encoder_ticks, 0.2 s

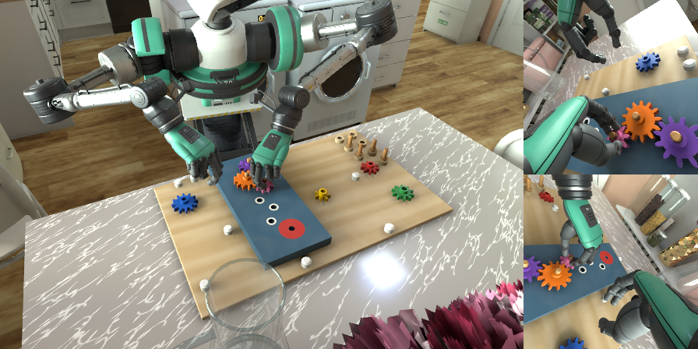R joints 93 59 -65 117 83 -69 12, 522 -127 904, 0 0 -100, 71 71 0, 27, tips 15 26 124, 24 68 125, 6 68 125, -10 40 66, -21 39 60. L joints -45 141 58 116 89 -37 28, 504 23 840, -1 1 -100, -64 77 2, 15, tips 16 -30 124, 24 -59 125, 6 -60 125, -10 -43 56, -22 -42 51. Torso joints 135. Base. Camera 1172 -166 1447, -74 20 -65, 27 96 0
3102,2725,1313,3381,2995,1265,2180,27,15,26,124,24,68,125,6,68,125,-10,40,66,-21,39,60,1535,3648,2711,3368,3056,1632,2365,15,16,-30,124,24,-59,125,6,-60,125,-10,-43,56,-22,-42,51,135,0,0,2048

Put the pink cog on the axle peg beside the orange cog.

3102,2725,1313,3381,2995,1265,2180,28,15,26,124,24,68,125,6,68,125,-10,40,66,-22,39,59,1535,3648,2710,3368,3054,1633,2367,17,16,-30,124,24,-61,125,6,-62,125,-10,-43,56,-21,-41,52,135,0,0,2048
